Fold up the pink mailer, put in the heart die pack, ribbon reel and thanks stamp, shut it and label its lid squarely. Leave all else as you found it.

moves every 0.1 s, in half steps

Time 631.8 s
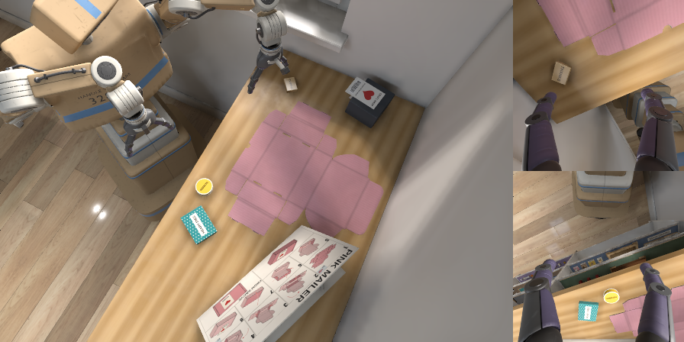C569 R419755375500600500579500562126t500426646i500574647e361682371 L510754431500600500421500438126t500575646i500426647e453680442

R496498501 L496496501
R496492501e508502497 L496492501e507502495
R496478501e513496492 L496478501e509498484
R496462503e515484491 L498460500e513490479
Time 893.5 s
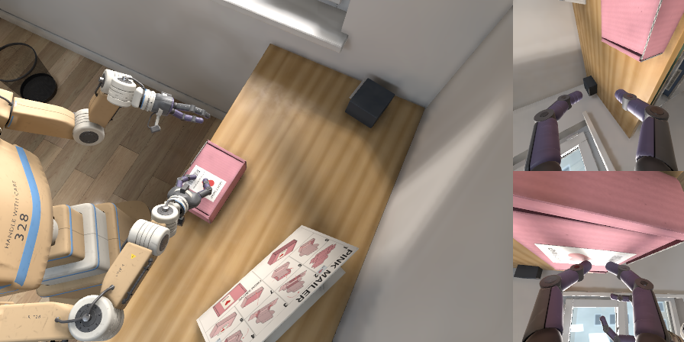C569 R456767347524566571405501531021t500481646i500519647e412714248 L459745389590543490460589524050t500534646i500467647e365763389

hold
hold
hold
R488490490
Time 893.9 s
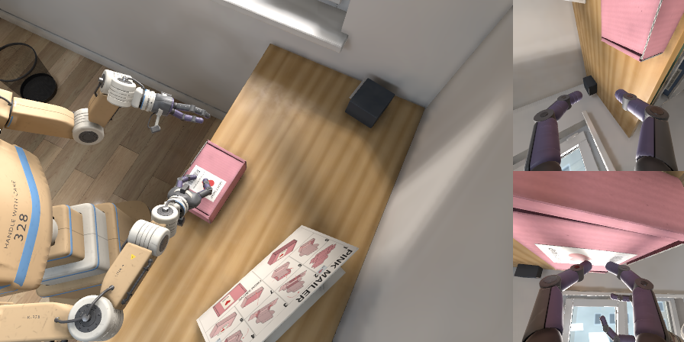C569 R456767346524566571405501531020t500482646i500519647e412714248 L459745389590543491460589524050t500534646i500467647e365763390

R478464479t500494501i500504500
R465438463t500494500e494458456
R453430449500500502500t500495500i500505500e492458441
R438432438t500495500i500507500e486460429
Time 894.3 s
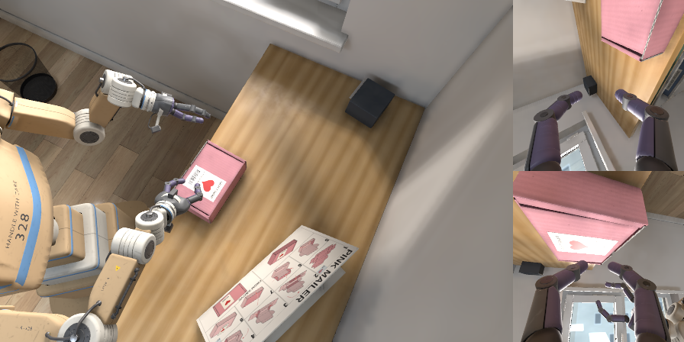C569 R448756338524567570405500532031t500475646i500523647e411708239 L459745389590543491460589523050t500534646i500467647e365763389

R433434433t500495500i500506500e481466426
R433436431t500492500i500509500
R435438432 L496496501
R456460457
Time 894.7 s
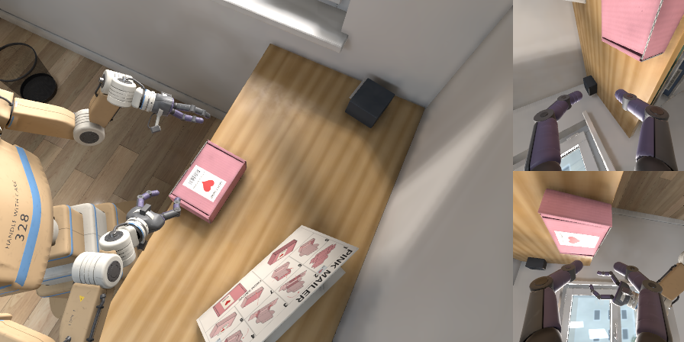C569 R436744324524567570405500532048t500467646i500532647e407701223 L459745388590543491460589524050t500534646i500467647e365763389

R481484483
hold
hold
hold
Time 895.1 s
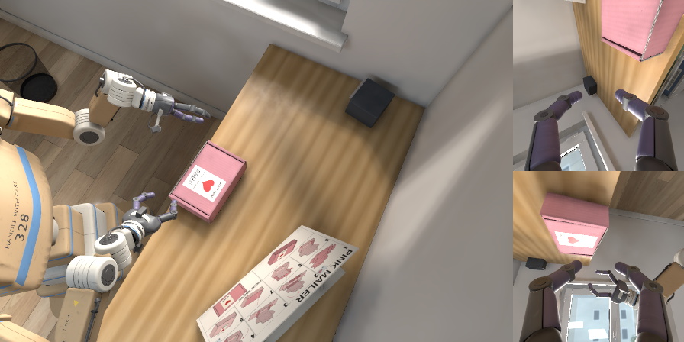C569 R435743324523567570405500532050t500467646i500533647e406700221 L459745389590543491460589524050t500534646i500467647e365763389

hold
hold
hold
hold
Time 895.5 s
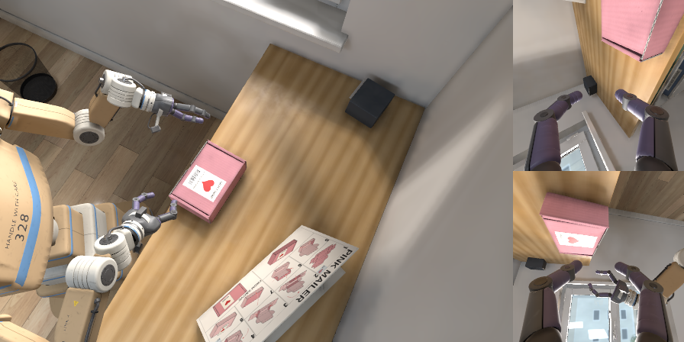C569 R435743323523567570405499531050t500467646i500533647e406700221 L459745388590543491460589524050t500534646i500467647e365763389

hold
hold
hold
hold
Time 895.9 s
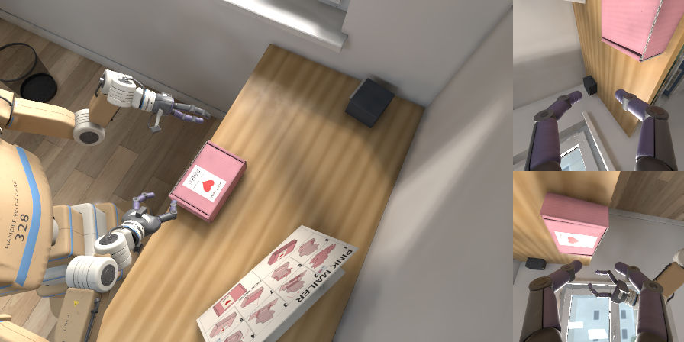C569 R435743323523567570405499531050t500467646i500533647e406700221 L459745388590543491460589524050t500534646i500467647e365763389

done
